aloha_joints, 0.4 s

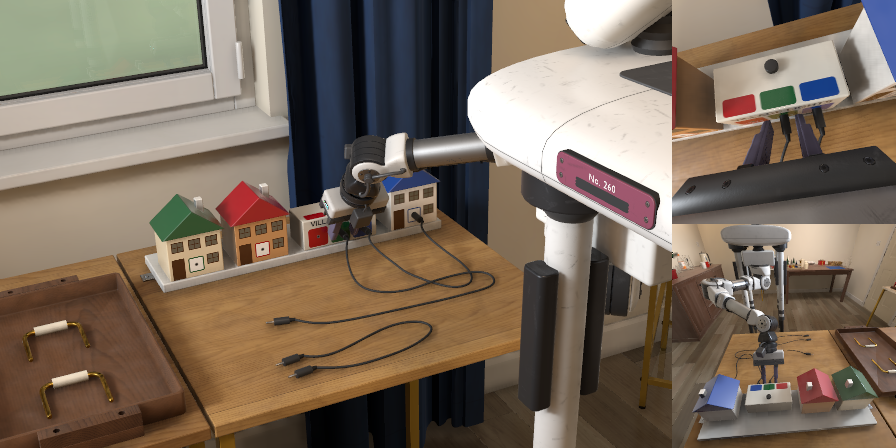R joints 42 97 -100 95 -115 61 63, 905 36 53, 57 -2 -82, -3 -100 1, 31. Torso joints 520. Base. Camera -672 776 878, 82 -38 -42, -44 -90 -4
[0.737, 1.687, -1.737, 1.652, -2.013, 1.073, 1.106, 0.29, 0.520, 0.000, 0.000, 0.000]

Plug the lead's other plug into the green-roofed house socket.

[0.800, 1.737, -1.677, 1.794, -1.953, 1.086, 1.063, 0.29, 0.520, 0.000, 0.000, 0.000]
